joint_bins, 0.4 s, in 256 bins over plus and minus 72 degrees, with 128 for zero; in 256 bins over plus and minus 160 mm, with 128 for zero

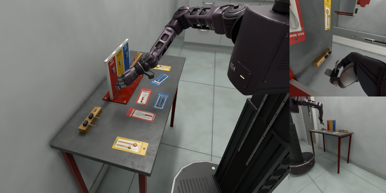R joints 65 71 -106 105 -41 -21 51, 521 -293 934, 78 -32 -53, 38 93 0, 12, tips 14 21 105, 14 54 105, 5 38 53, -8 35 47, -19 35 43. Torso joints 747. Base. Camera 454 470 1459, -6 -78 -62, -100 9 -1

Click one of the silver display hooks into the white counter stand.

126 160 131 156 124 132 124 0 128 128 128 128 128 128 128 128 128 128 128 128 128 128 128 128 128 128 128
